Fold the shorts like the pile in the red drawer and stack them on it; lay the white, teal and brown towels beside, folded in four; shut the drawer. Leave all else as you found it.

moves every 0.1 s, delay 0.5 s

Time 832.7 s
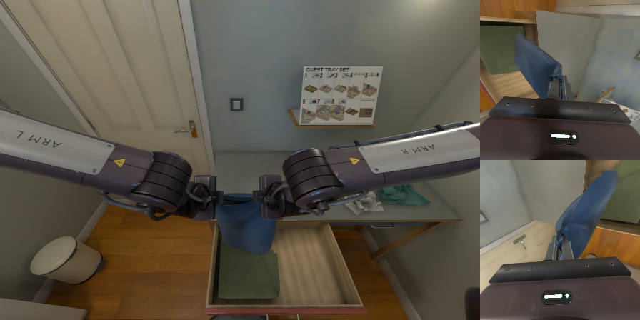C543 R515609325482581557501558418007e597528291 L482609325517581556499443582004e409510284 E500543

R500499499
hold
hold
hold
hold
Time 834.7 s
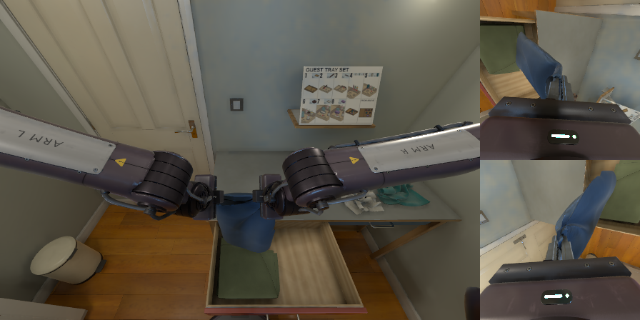C543 R515609326482580557501558418007e597528291 L482609325516581556499443582004e409510284 E500543

hold
hold
hold
hold
hold
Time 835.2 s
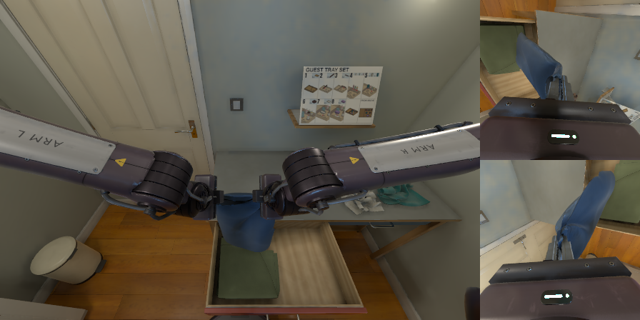C543 R515609326482580557501558418007e597528291 L482609325516581556499443582004e409510284 E500543

hold
R500505500499500500500 L500506501
R500512502 L500512503499500500500e502507507
R500514503499500500500 L500515503
R499514503498499500500 L500514504499500499500e496514508
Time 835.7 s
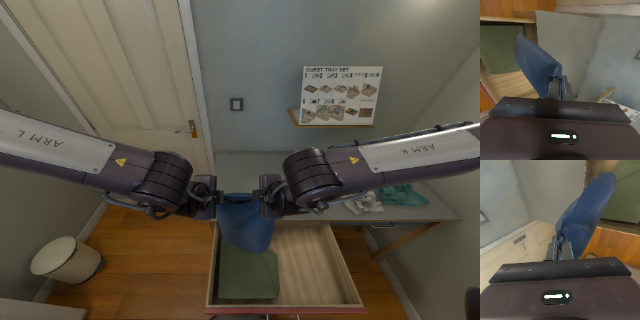C543 R515609326482580557501558418007e597528291 L482609325516581556499443582004e409510284 E500543

R499514503 L500514503498500499500e492521509
R499513502499500500500 L499514501e494518508
R500512497498500500500 L499513497499500500500e499512506
R500510491498500500500 L500511492498500500500
R501510489498500500500 L501510490498500500500
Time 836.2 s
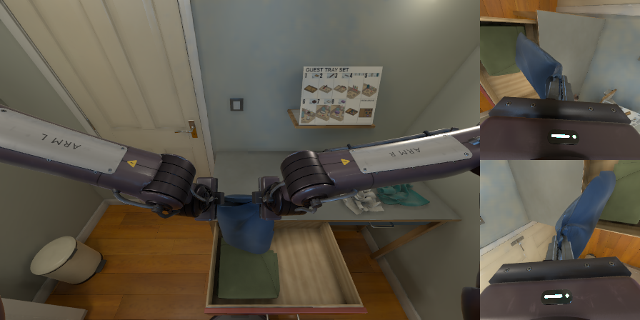C543 R515614327482582555501556417007e597531292 L482614327517581556499444583004e410513286 E500543

R500511489498500500500e497503503 L501511489498500500500
R500511490498500500500 L500511489498500500500
R500510490498500500500 L500511490498500500500e497513505
R500510488497500500500 L500511489497500500500e494519505
R500510486497500500500 L500510487497500500500e496515504
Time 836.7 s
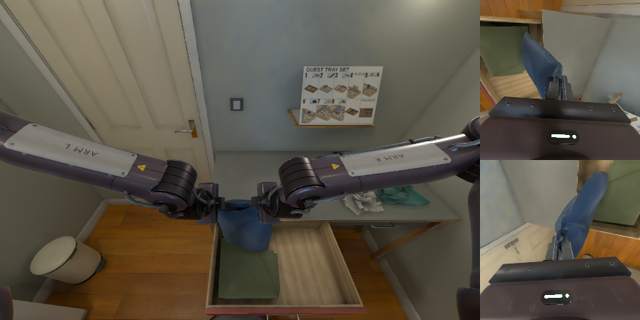C543 R515622326482584552501553415007e597535294 L482622326517583552499447585004e408520290 E500543

R500510485497500500500 L500510485497500500500
R500510486497500500500 L500510485497500500500
R500509486497500500500 L500510486497500500500
R500510485497500500500 L501510486497500500500
R500510486497500500500 L500510485497500500500
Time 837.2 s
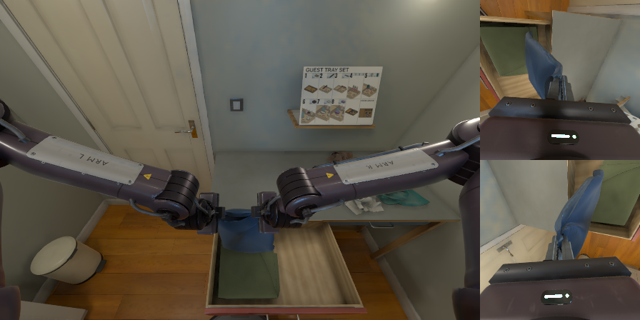C543 R515628321482586547501548413007e595538295 L482629321517586548499451587004e408527293 E500543

R500510486497500500500 L500510486497500500500
R500510485497500500500 L500510486497500500500
R500509485498500500500 L500510486497500500500
R500509486498500500500 L500510485497500500500
R501510486497500500500e497504502 L500510485497500500500e498517503
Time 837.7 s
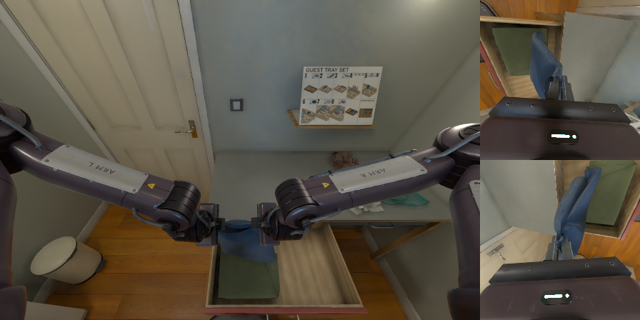C543 R515635313482589542501543410007e594541297 L482635313517588543499456590004e408531295 E500543

R501510486497500500500 L501510486497500500500e496518502
R500510486497500500500 L500510486497500500500
R500510485497500500500 L500510486497500500500
R500509486497500500500 L500510485497500500500
R500509485497500500500 L500510486497500500500
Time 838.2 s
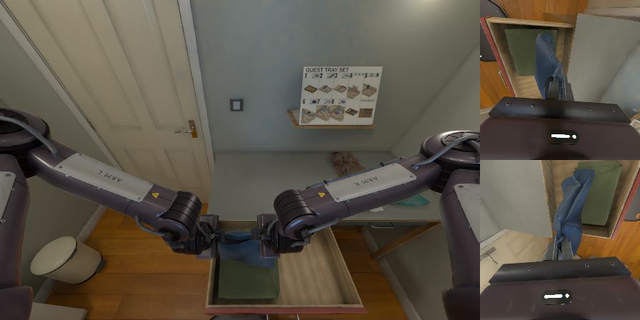C543 R515641306482591538501538408007e593545298 L482641306517591538499462592004e410535297 E500543

R500509487497500500500 L500510487
R500505491 L500505492499500500500
L500501496
R500499499
hold
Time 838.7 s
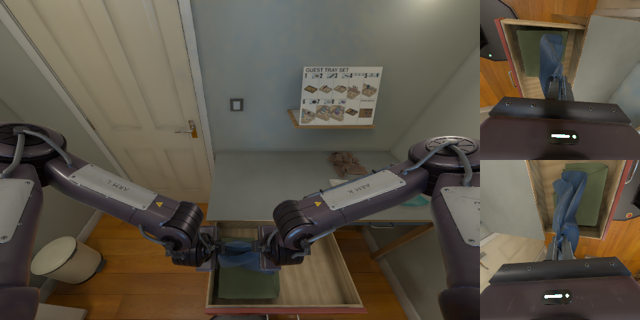C543 R516647299482593532501533406007e592549299 L482647299517593533499467594004e409542298 E500543

R500499499
hold
hold
hold
hold
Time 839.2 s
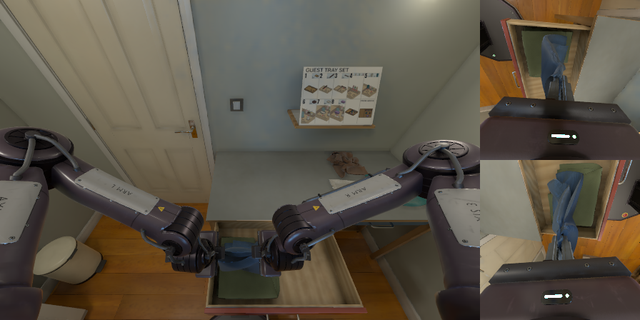C543 R516649296482594530501531405007e591551299 L482649296517593531499469595004e410545299 E500543

hold
hold
hold
hold
hold
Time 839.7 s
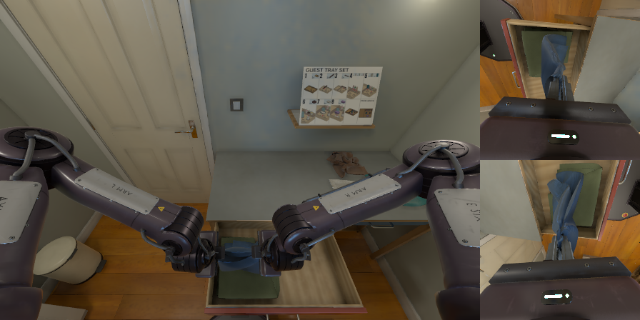C543 R516649296482594530501531405007e591551299 L482649296517593531499469595004e410545299 E500543

hold
L501499499e493510497
Le485523494
Le482529491
Le484528490
Le486526490
Le488526489
Le489527488
Le490524489
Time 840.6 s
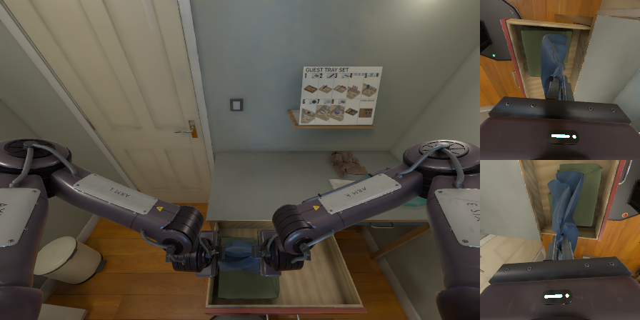C543 R515649296482594530501531405007e591551299 L482649296517593531499469595004e407550298 E500543

Re506510496
Re511521493
Re511524491
Re511525490
Re510525489
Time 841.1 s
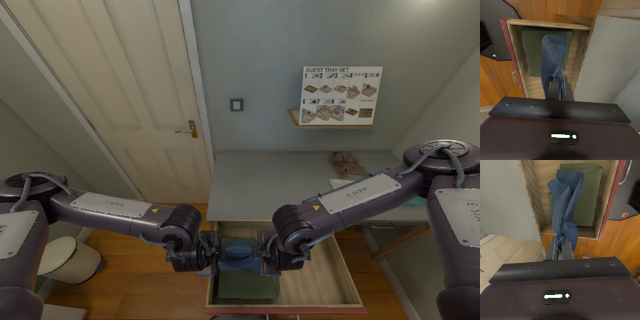C543 R516649296482594530501531405007e592551299 L482649296517594531499469595004e400565292 E500543

Re509526488
R500500495e505519491 L500501495
R500503489499500500500e500512497 L499503489499500500500e501498500
R499504485 L499504485498501500500
R499505484499500500500 L500504484
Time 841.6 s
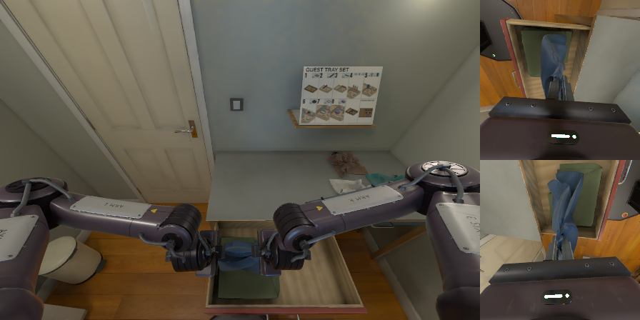C543 R516649296482594530501531405007e596561296 L482649296517593531499469595004e399568290 E500543

R499505483 L500505483498500500500
R500505484499500500500 L500505484
R500505484498500500500 L500505484499500500500
R500505484498500499500 L500505484498500501500
R500504484 L500504484
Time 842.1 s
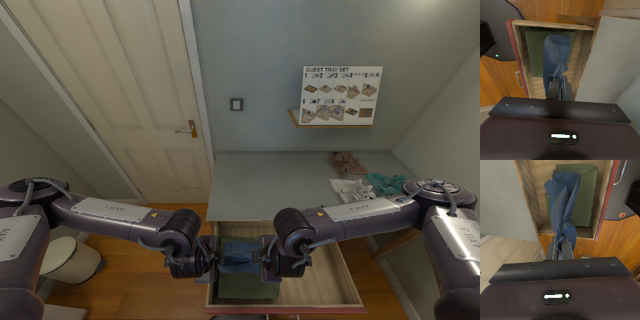C543 R516650292482594529501529404007e598570292 L482650292518594529499470595004e399568291 E500543

R500504484499500500500 L500504484498500500500
R500505484498500500500 L499505484
R499505484498500500500 L499505484499500500500
R499505485 L500505484499500500500
R500506486499500500500 L500506486499500500500
